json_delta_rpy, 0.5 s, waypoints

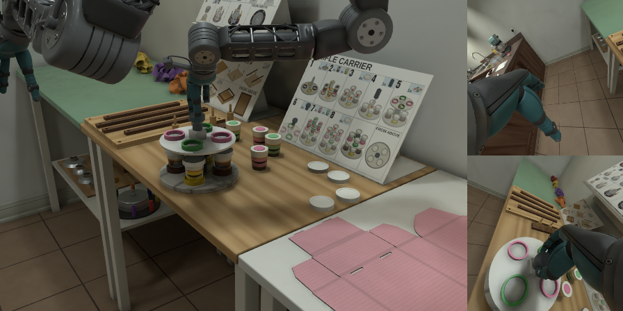R 400 -179 172, 0 0 -100, 64 -77 0, 34, tips 16 21 124, 24 70 125, 6 71 125, -10 43 56. L 632 148 282, 0 0 -100, -100 0 0, 96, tips 15 12 123, 21 -106 124, 4 -106 125, -13 -107 122. Base. Camera -246 750 551, 46 -79 -40, -87 -50 -1

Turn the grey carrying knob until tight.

{"right": {"position": {"x": -0.7, "y": 1.5, "z": -0.7}, "rotation": {"roll": 0.0, "pitch": 0.1, "yaw": 25.5}, "grip": 0.54, "thumb": {"thumb_x": -1.0, "thumb_y": -7.9, "thumb_z": 0.1}, "index": {"index_x": 0.1, "index_y": 9.6, "index_z": 0.1}, "middle": {"middle_x": -0.1, "middle_y": 9.8, "middle_z": 0.2}, "ring": {"ring_x": 0.0, "ring_y": -3.0, "ring_z": 7.0}}, "left": {"position": {"x": -0.1, "y": 0.2, "z": 0.0}}, "base": {"forward": -0.1, "left": 0.0, "turn_left": 0.0}}
